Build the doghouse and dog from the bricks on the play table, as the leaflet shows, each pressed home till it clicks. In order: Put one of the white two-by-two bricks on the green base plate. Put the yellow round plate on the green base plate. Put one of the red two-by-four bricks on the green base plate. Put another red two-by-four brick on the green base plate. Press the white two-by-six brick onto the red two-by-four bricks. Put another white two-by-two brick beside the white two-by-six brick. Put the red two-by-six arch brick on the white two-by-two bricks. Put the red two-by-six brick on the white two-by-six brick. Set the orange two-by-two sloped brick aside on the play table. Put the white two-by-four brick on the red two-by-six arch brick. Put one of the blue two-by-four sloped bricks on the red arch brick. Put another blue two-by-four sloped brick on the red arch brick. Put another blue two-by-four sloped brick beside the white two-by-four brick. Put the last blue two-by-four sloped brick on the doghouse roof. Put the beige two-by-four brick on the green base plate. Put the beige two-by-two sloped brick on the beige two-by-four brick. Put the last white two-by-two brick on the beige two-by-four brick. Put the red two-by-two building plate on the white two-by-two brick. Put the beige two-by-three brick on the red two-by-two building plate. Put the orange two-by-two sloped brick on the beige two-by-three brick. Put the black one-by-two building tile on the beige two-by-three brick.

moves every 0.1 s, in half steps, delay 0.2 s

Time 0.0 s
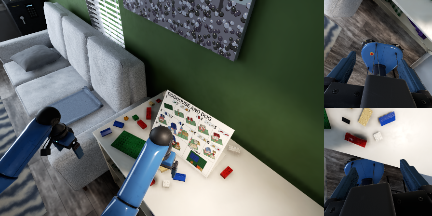C546 R498690348500600500593500464094e460649279 L399687367500600500593500464094e355653305

hold
B501501499
B504503496
B509506491
B513509487
B517512484
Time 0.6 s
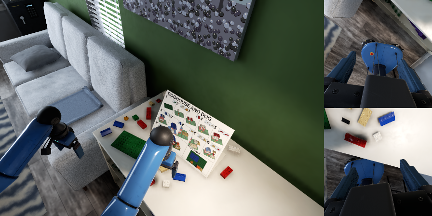C546 R499689348500600500593500462094e460649281 L400686368500600500593500462094e355653308

B521515480
B524517476
B527519473
R500500500 B530520470
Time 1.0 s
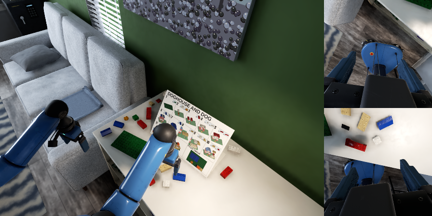C546 R502690352500600500590500457094e459649287 L404687378500600500590500457094e356653320

B533522468
L501500502 B534523466
B536524465
B537525464
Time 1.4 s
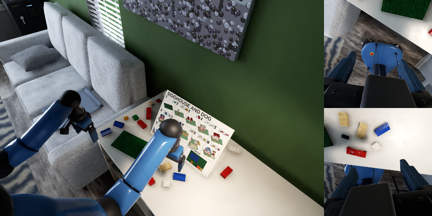C546 R508690357500600500585500448094e459649297 L413687393500600500586500448094e359653340

B538526463
B537525464
B536524464
B535524465
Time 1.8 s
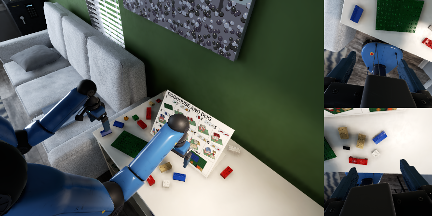C546 R516690363500600500578500438094e459649308 L426687411500600500578500438094e365653362

B534523467
B532522469
B529520471
B526518474
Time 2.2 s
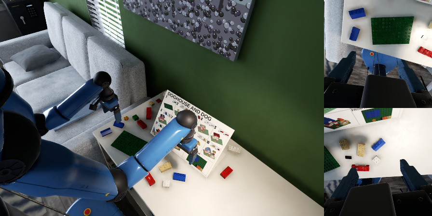C546 R522690367500600500572500431094e461649318 L437687422500600500572500431094e373653382

B523516477
B520514481
B516511485
B511508489
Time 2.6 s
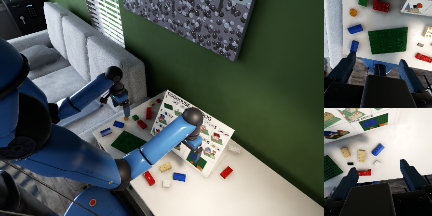C546 R528690370500600500567500425094e463649325 L448687432500600500567500426094e380653395

B507505493
hold
hold
hold
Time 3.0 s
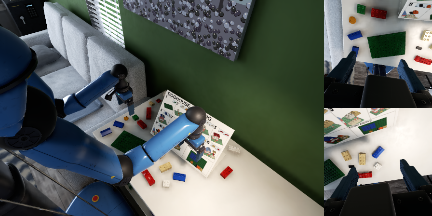C546 R529690370500600500565500424094e464649328 L450687434500600500565500424094e382653400

hold
hold
hold
R490518494499510497460 L495520518500502500460
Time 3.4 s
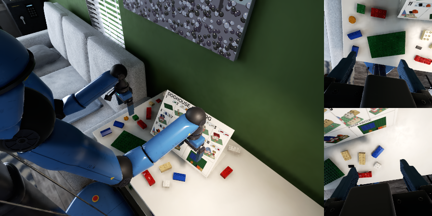C546 R529690370500600500565500424094e463649327 L450687433500600500565500424094e382653399

R474538485500524496460 L487542532500504500460
R460558477500536493460 L479562548500506500460
R452570470501544489500 L474576561500506500460
R447580467502550488460 L473584567500508500460
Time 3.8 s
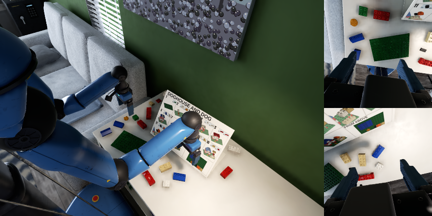C546 R522700366504600499548497412080e456651323 L447698442500600499563500422070e381653400

R444584468504552489500 L474586570503508499471
R446584469504550489500 L474588570503508499500
R452580470504546489500 L477586565501508498500
R461570475505538491500 L481576554501506498500
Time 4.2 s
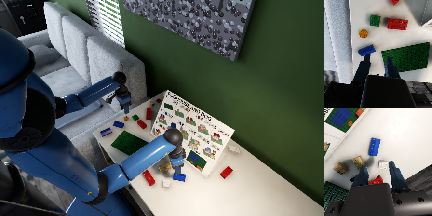C546 R512716360512599499515497401047e441655313 L441715455500600499559500419034e381653404

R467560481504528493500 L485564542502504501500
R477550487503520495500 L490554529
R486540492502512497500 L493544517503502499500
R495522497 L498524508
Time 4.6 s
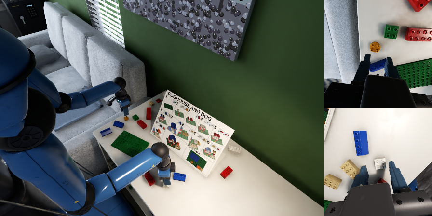C546 R504730356517599498491499400047e434655308 L438730465499600499556500417034e384651410

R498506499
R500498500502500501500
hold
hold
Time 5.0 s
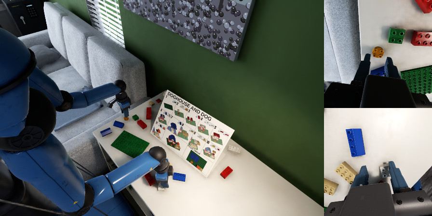C546 R504733355517598498489500401047e434655308 L438733466500600500555500417034e385651411

R487498490500494500494
R472494480498488499500
R459494472498482499500
R453496469500478500500
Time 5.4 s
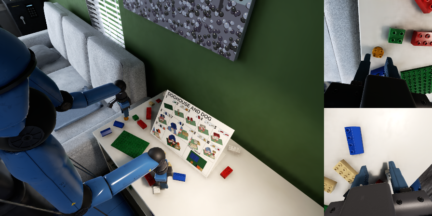C546 R501732353518598499494500400047e430654305 L438733466500600500555500417034e385651411

R462502474500482500500
R476506482500488500500
R489506491
hold
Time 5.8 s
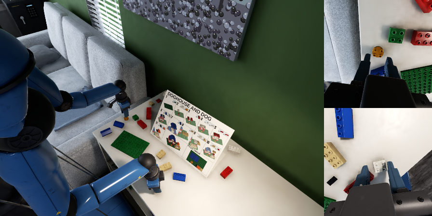C546 R493733348518598501507500400041e423653299 L438733466500600500555500417034e385651411

hold
hold
R500518500
R499538502
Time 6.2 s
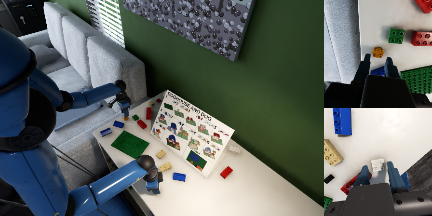C546 R492733347517598501508500400041e422653298 L438733466500600500555500417034e385651411

R499540502
R500532500500502500460
R500520500
R500510500
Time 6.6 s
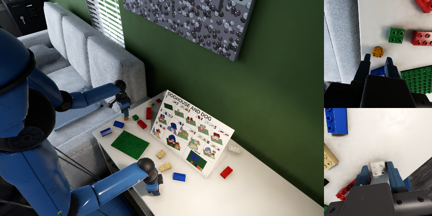C546 R492741348517598501507500400041e425653300 L438733466500600500555500417034e385651411

hold
hold
hold
hold
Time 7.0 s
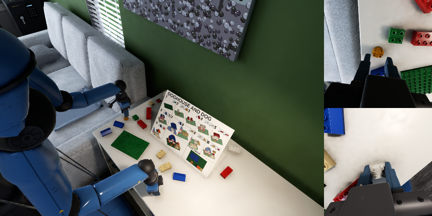C546 R492742348518598501507500400031e425653300 L438733466500600500555500417034e385651411

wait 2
R500474500
R498446503499498502500
R490424513499494502500
R481414529499490502500
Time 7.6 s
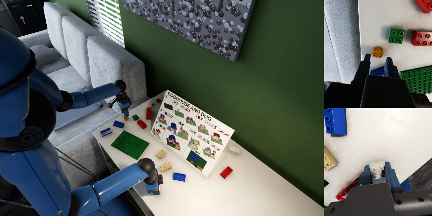C546 R492737348517599501507500400031e424653299 L438733466500600500555500417034e385651411

R467426557499480502500
R453452582501470503500
R445482595501466503500
R442506601501464503500
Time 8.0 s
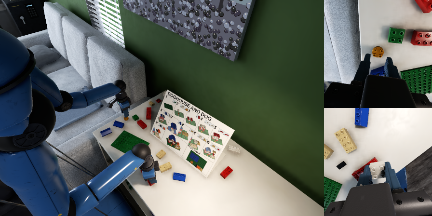C546 R484721362516599504525499403031e426653297 L438733466500600500555500417034e385651411

R441516602501464503500
R441518602501462503500
R441520602501462503500
R440520601502464501500
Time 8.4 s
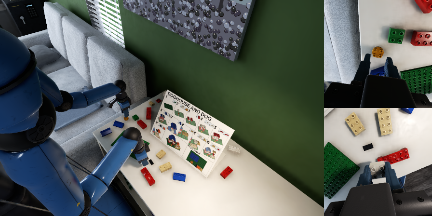C546 R471724385514599507551499414031e434655305 L438733466500600500555500417034e385651411

R440518601502464501500
R440518601502462501500
R442520601502464501500
R444522597502466501500
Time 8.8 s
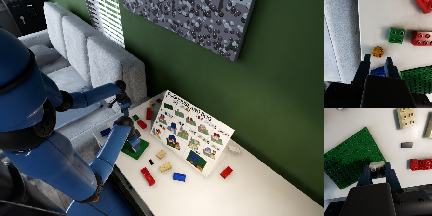C546 R459729407511599511573499431031e439654321 L438733466500600500555500417034e385651411

R450524584503470499500
R460526567503476499500
R472530544502482501500
R483532525502490501500
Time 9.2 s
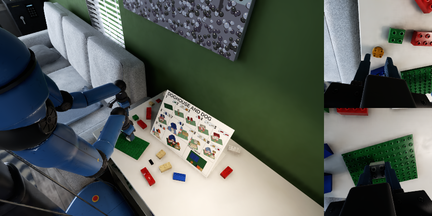C546 R449734424509599514585499447031e439650339 L438733466500600500555500417034e385651411

R494520510
R498506503500498500500
hold
hold
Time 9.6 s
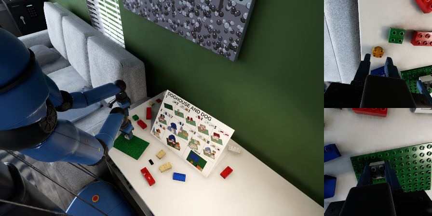C546 R448738426509599514587500450031e438648345 L438733466500600500555500417034e385651411

R502502501 L498520499
R502506504 L500540500498502499500
R501506503 L499540502
R500506500 L499532502500500500500
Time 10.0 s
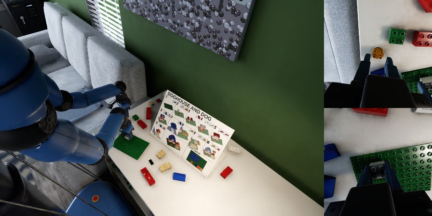C546 R448739426509599514587500450031e439647346 L438738465500600500555500416034e386650412

R500508500 L500520500
R500510500 L501508498500500500466
R499510497
R500512496 L500500500
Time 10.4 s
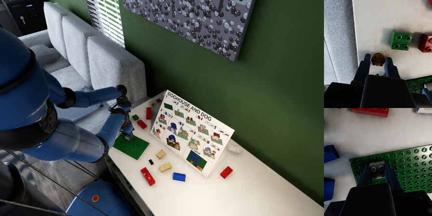C546 R448740427509599514587500450031e439647347 L438743466500600499555500416034e388649414

hold
hold
R499508495
hold
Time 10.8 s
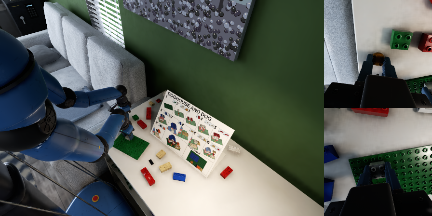C546 R448741427509598515587500450031e439647347 L438743466500600499555499416025e388649414

hold
hold
R499512495
R500514493
R500514493
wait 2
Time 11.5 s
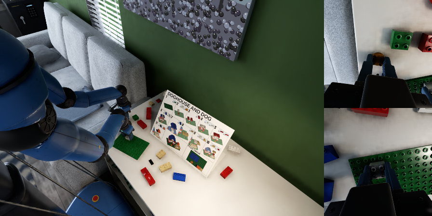C546 R448741427509598515587500450031e439647347 L437743466500600499555499416025e388649414

R499508495
R499504497499500502511
R499502497
hold
hold
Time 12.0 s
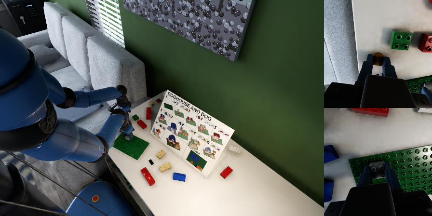C546 R448741427509598515587500450031e439647347 L438743466500600499555499416025e388649414

hold
hold
R500496500
R501474498
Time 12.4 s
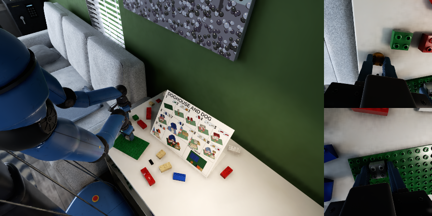C546 R448741426508599515587500450042e439647347 L438743466500600499555499416025e388649414

R506452497
R531436490499492497500
R559428481498484496540 L501496498
R578428473498478496540 L500476496500502500500
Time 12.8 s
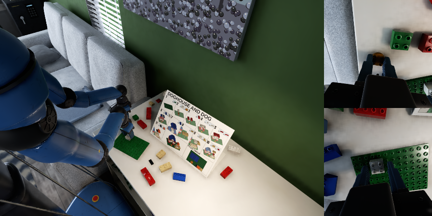C546 R451732425509599515588499452042e439649341 L438743466500600499555499416025e388649414

R589432470498476496540 L500454488500506500500
R591436469496476495540 L501444457500524500500
R592438468497476494528 L501448422500544500500
R592438468497474494500 L501464397500556500500
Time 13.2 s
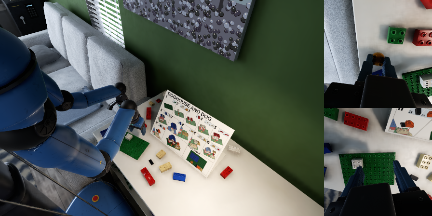C546 R469717419509599514595496468080e443651334 L438734461500600499547499412025e383651408

R592438468496474495500 L501480385500564500500
R594438469496476495500 L500490383500566500500
R593438470497476494500 L502496384497566501500
R593438470497474494500 L501504385497564501500
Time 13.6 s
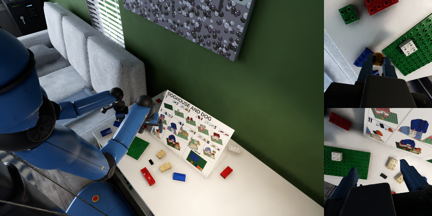C546 R490703412509599514599493487094e448651332 L438729437500600501503501400025e372654395

R594438469496474495500 L502512393498560499500
R594438469496476495500 L502522411498550499500
R591438469496476495500 L501532434500536500500
R591438469496476495500 L501540459500522500500
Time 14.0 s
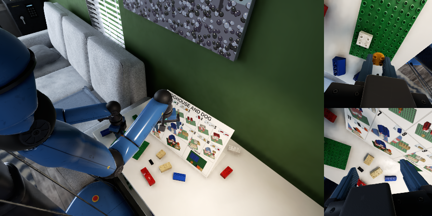C546 R513687404510599514599489510094e456649335 L438732413500600500457500409025e364655391

R593440470496476495500 L499540481498512499500
R593440470496476495500 L500524493
R591438469497476494500 L499508497
R590438468497476494500
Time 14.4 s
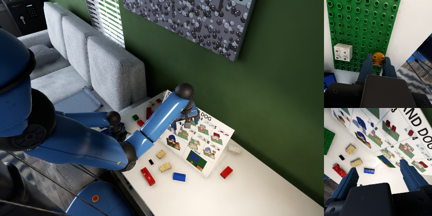C546 R533674397510599513595486529094e469644339 L438739409500600500450500413025e364655391

R590438468496476495500
R591438469496476495500
R591440469496476495500
R591440469496476495500
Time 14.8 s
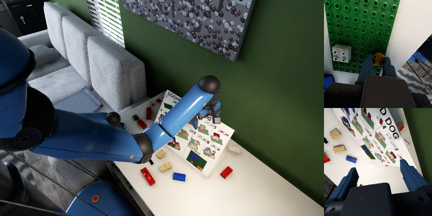C546 R551662391511599513588484544094e483635342 L438739409500600500450500413025e364655391

R591438469496476495500
R591438469496474495500
R590440468496474495500
R584448470497478494500 L500500500
